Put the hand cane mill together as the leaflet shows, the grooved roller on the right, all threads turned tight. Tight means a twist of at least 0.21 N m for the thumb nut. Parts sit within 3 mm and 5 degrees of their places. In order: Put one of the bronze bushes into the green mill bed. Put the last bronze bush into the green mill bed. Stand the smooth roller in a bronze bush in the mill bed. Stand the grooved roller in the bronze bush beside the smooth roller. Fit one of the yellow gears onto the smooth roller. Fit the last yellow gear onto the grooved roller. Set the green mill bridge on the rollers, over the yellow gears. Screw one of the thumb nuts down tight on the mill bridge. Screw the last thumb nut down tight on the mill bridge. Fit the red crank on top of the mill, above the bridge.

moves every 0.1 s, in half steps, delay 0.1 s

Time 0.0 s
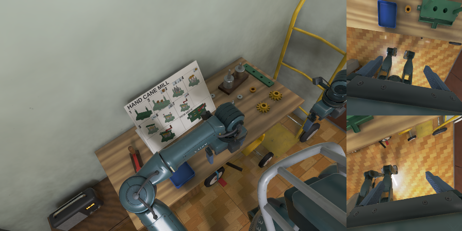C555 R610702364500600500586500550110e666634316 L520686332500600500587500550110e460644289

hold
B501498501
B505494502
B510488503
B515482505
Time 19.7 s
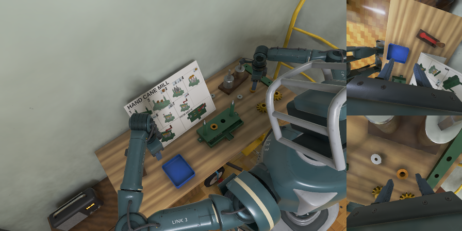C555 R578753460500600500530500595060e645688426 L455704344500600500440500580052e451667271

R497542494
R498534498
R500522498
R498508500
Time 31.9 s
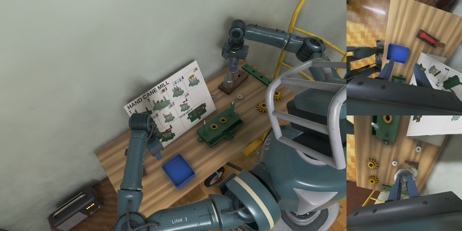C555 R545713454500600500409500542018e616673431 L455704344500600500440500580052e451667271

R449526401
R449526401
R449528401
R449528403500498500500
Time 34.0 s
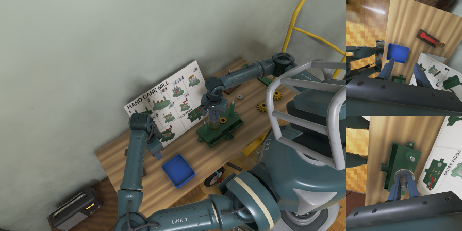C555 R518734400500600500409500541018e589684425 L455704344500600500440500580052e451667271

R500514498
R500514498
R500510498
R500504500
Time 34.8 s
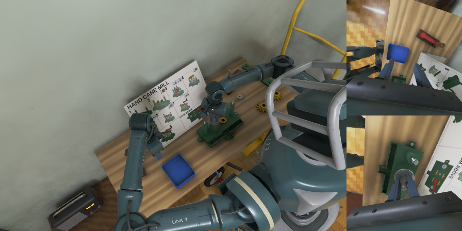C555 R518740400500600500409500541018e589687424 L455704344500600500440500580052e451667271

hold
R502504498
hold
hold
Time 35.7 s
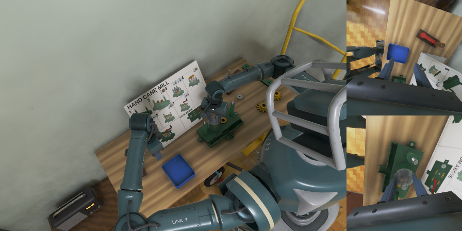C555 R518739400500600500409500541042e589686424 L455704344500600500440500580052e451667271

R505454513500498500500
R509452527500496500500
R517460548500494500500
R525472569500492500500
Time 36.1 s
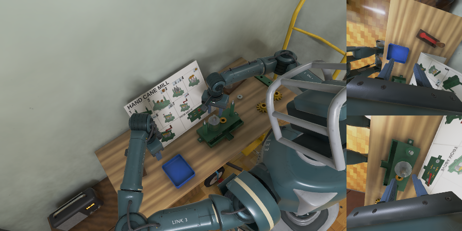C555 R519729404500600500408500539042e591681426 L455704344500600500440500580052e451667271

R534482588500490500500
R538488600500488500500
R540490604500486500500
R542492605500486500500
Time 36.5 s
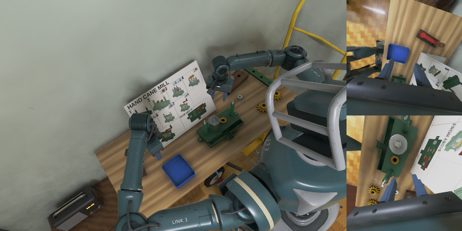C555 R526726423500600500405500531042e600679429 L455704344500600500440500580052e451667271

R542496605500486500500e535488509
R542498605500488498500
R540498604500488498500
R540498606502486500500
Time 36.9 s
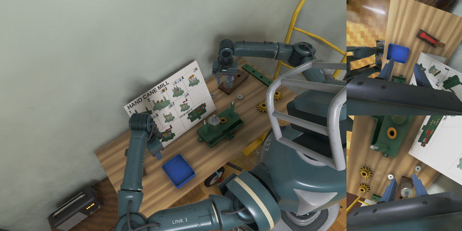C555 R535725445500600499402501522042e608678430 L455704344500600500440500580052e451667271

R538500600502486500500
R534500588502488500500
R526500567502492500500
R518500546500494500500
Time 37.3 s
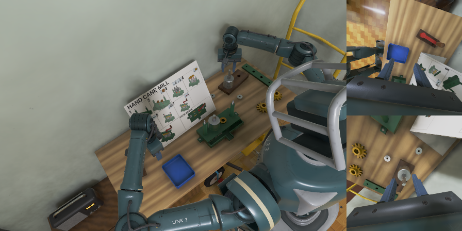C555 R543725466500600500401500513042e609677431 L455704344500600500440500580052e451667271

R510500525500496500500
R503500510
hold
hold
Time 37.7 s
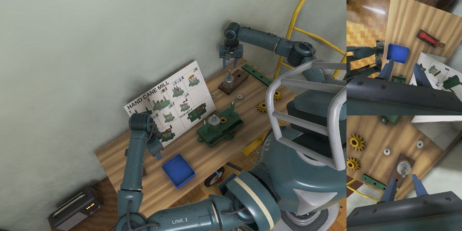C555 R544725470500600500401500511042e608677430 L455704344500600500440500580052e451667271

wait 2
R500508498500506500500
R500520498500510500500
R500538498500512500500
R500554498500510500500
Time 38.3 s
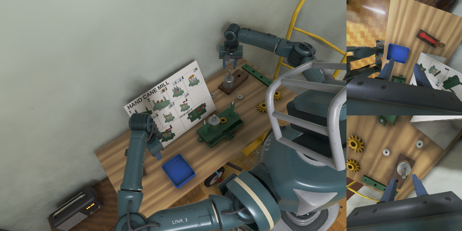C555 R544727470500600500401500515042e608678430 L455704344500600500440500580052e451667271

R502566498500506500500e504522500
R500566500
R500552500
R500536500
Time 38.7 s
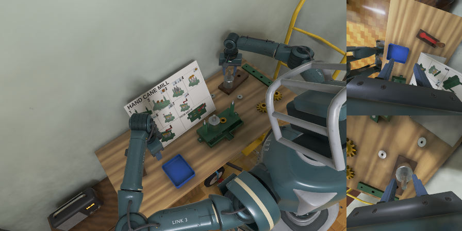C555 R544739470500600500402500520042e608683430 L455704344500600500440500580052e451667271

R500518500
hold
hold
hold
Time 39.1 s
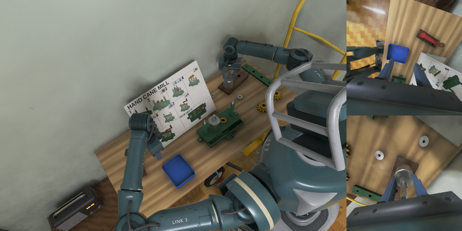C555 R544744470500600500402500519042e608685430 L455704344500600500440500580052e451667271

R500498500500500500460
R500498500500500500460
R500500500500500500463
hold
hold
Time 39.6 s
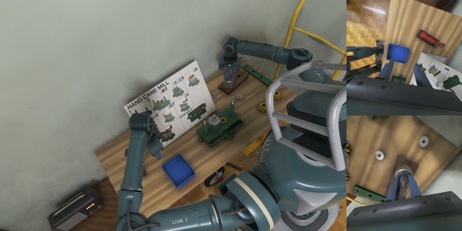C555 R544744470500600500402500519020e608685430 L455704344500600500440500580052e451667271

hold
R500500500
R500494500
R500486500
R498472498
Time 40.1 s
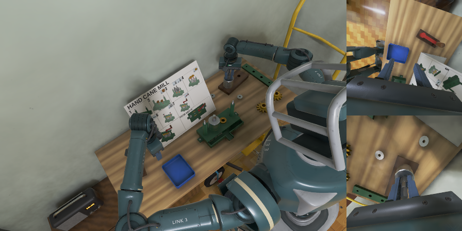C555 R544744470500600500402500520018e609685430 L455704344500600500440500580052e451667271

R497454494
R492438481
R491428465
R487428445
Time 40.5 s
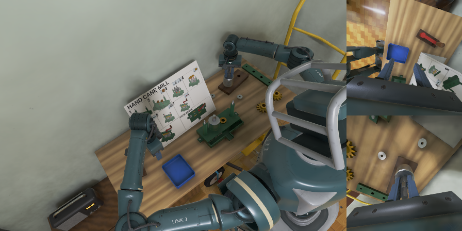C555 R544738468500600500402500519018e609683430 L455704344500600500440500580052e451667271

R483432430502498500500
R478438417
R478436413e502474500
R478438412498498502500e496472500
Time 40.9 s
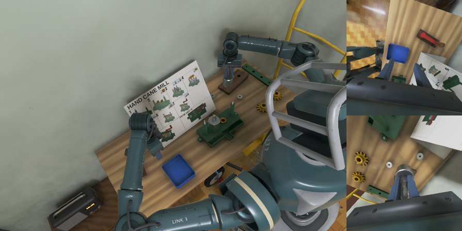C555 R541725454500600501402500518018e612678431 L455704344500600500440500580052e451667271

R478438412e490476499
R478442412500498500500e488474497
R477446409e478478496
R477460407500498500500e472486495
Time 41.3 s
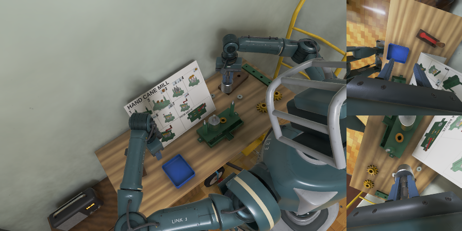C555 R537714436500600500401500517018e610673431 L455704344500600500440500580052e451667271

R477472409e474488495 L500498500500500500500
R480498418e476498496
R483522428e476508496 L500500498
R489540449500498500500e486520499
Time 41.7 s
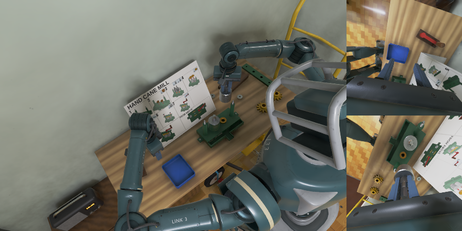C555 R532710417500600500401500516018e605671430 L455705344500600500440500580052e451667271

R493546469e490520499
R496538483e494518499
R499526492e498512500
R500506498e500502500
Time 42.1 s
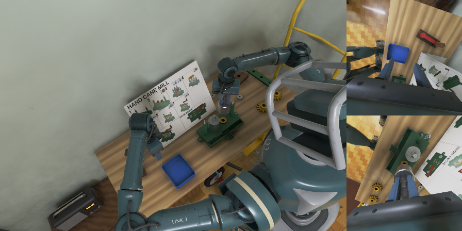C555 R531720409500600500401500515018e602676429 L455705344500600500440500580052e451667271

Re500498500
hold
hold
R500500498
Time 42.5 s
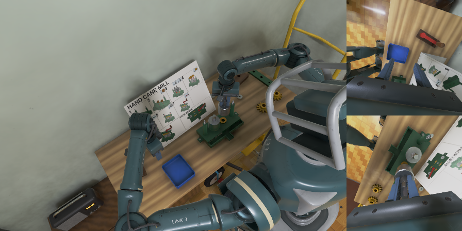C555 R531722409500600500401500515018e602677429 L455704344500600500440500580052e451667271

R500512498
R500526496
R498534496
R498538496
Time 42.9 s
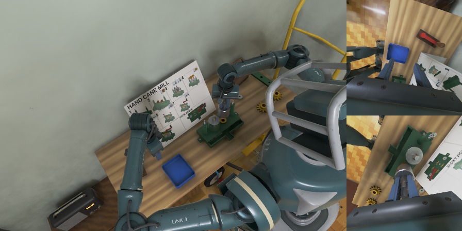C555 R530727409500600500401500516018e603679429 L455704344500600500440500580052e451667271

R498534496
R500528498
R500520498
R502516498e502502500
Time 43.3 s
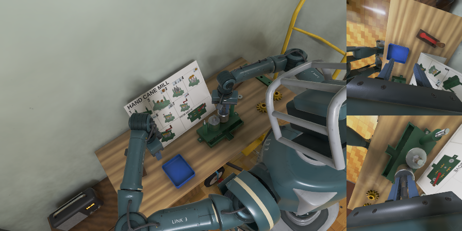C555 R530736408500600500401500516018e602684429 L455704344500600500440500580052e451667271

R502512498e502502500
R500508500e502504500
R500502500e500502500
R500498498e498498500
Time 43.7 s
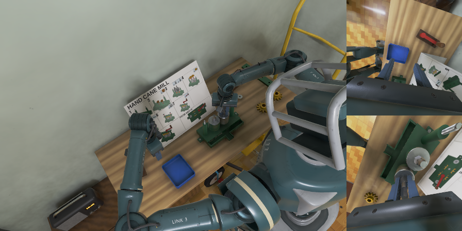C555 R530740408500600500401500516018e603686429 L455704344500600500440500580052e451667271

R500496498e498496500
hold
hold
R500504498500502500538
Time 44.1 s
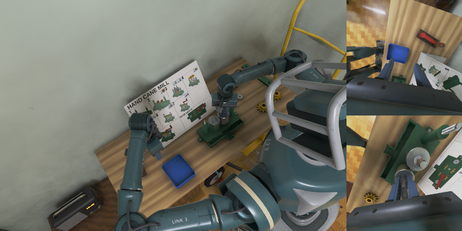C555 R530740408500600500401500516018e603685429 L455704344500600500440500580052e451667271

hold
hold
hold
hold
